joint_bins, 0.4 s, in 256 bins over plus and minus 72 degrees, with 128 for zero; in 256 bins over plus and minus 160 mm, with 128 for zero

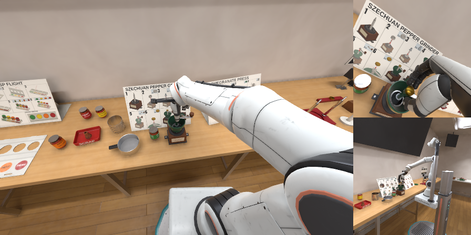R joints -20 -11 129 -32 35 28, 521 145 1012, -1 0 -100, 100 1 -1, 35, tips 21 38 176, 34 95 178, 9 95 178, -14 57 94, -30 56 85. Torso joints 486. Base. Head -1 48. Camera 19 156 1550, 67 -1 -74, -2 -100 0

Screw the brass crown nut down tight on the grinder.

139 129 127 180 122 53 67 128 128 128 128 128 128 128 128 128 128 128 128 128 128 128 128 128 128 128 128 128
